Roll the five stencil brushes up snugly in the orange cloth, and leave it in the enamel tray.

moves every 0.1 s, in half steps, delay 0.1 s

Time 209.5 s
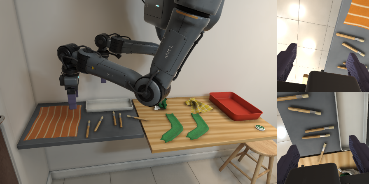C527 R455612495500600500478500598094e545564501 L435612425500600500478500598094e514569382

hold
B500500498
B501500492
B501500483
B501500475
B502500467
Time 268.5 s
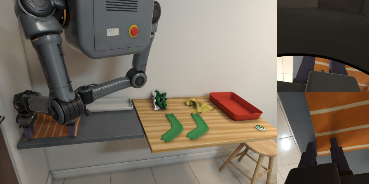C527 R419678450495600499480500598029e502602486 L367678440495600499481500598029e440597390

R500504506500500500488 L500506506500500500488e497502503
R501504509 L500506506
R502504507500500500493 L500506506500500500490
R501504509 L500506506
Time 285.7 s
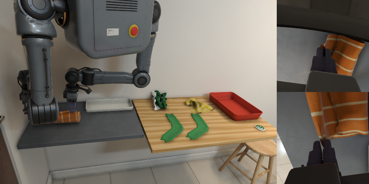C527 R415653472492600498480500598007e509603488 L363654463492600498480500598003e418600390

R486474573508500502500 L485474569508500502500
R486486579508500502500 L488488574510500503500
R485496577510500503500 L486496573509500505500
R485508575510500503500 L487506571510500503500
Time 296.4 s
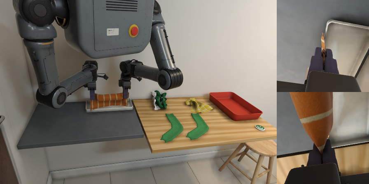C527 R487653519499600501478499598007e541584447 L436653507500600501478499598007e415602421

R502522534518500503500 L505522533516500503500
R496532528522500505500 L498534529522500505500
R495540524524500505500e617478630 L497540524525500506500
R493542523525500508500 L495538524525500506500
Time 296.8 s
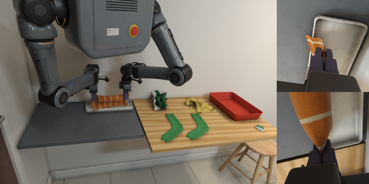C527 R487660525497599516478483596007e561582467 L436660514496599516478483596007e417602419

R493540523525500508500 L492538525527500506500
R496538526527500506500 L494538527527500506500
R496536528527500506500 L491536529527500506500
R497532530527500506500 L491532529528500504500
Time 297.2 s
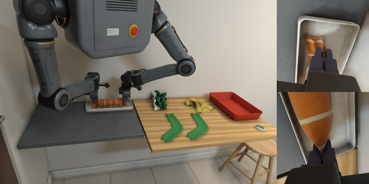C527 R486668531492593536480463591007e568580490 L435668520492593535480464591007e419602415

R494528532527500506500 L493528529528500504500e497502491
R493524531529500507500 L493524529529500507500
R494520527527500506500 L492518527529500507500
R496516520526500504510 L494514519525500506510
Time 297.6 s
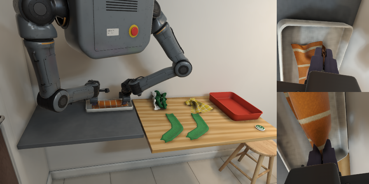C527 R484674538487583554482444581007e563584491 L433673526488583554482444581007e418603414

R497508510516500503500 L499508510516500503500
hold
hold
hold
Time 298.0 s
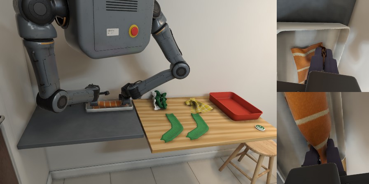C527 R484675539486579560483438577017e561586490 L433674528487579560482438577008e418603413

hold
hold
hold
R501496504500500500515 L499496504500500500515
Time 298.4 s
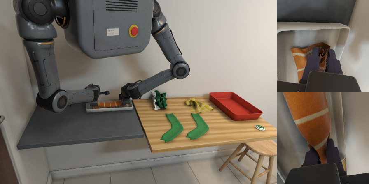C527 R484675539486579560483439577017e561586490 L433674528487579560482439577017e418603413

R500492508500500500531 L498492508500500500531
R497486510 L497490510
R498482508500500500538 L499488504498500501511
R501476502 L499478502
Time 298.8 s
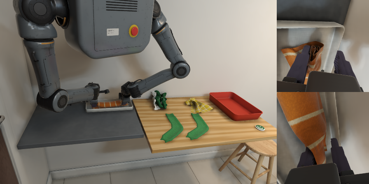C527 R484673541486579560483439577038e562585490 L432672529487579560482438577053e418603414

R502468499 L502470499
R502460486 L504460487e487500481
R505452470498500499500 L506450473498500499500e483500474
R507440464487500496500 L504438466486500498500e488500486
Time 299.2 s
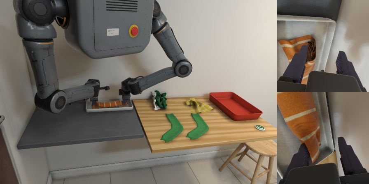C527 R484663537486579559482439577055e565583489 L433663526486579559483439577055e416603410

R507428469473500494500 L506430468473500494500e488500511
R506430479467500492500 L506430479467500492500e481498536
R505442483471500493500 L505442485469500493500
R501468490482500497500 L503468490480500496500
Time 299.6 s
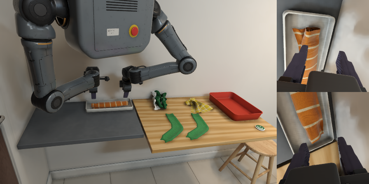C527 R486650532490590543480456587055e569579491 L434650521490590544480455587055e413603413

R501490496 L501490496
R501500498
hold
hold
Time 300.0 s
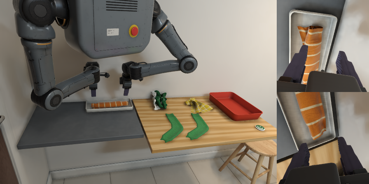C527 R486648531491592538480461590055e571578493 L434647520491592538480461590055e411602417

hold
hold
hold
hold
